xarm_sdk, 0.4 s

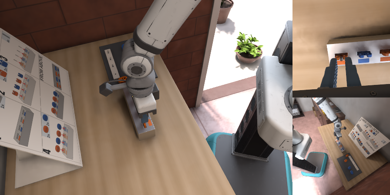R 168 -457 88, 1 0 -100, -85 -53 0, 14. Base. Camera 542 -318 664, -60 -20 -78, -26 97 -5
arm.set_servo_cartesian([168.0, -457.1, 87.9, -179.9, -0.4, -57.7])
arm.set_gripper_position(105)
base.move(0.0, 0.0, 0.0)

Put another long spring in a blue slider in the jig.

arm.set_servo_cartesian([129.1, -501.1, 126.2, -180.1, -1.0, -57.7])
base.move(0.3, 0.0, 0.0)
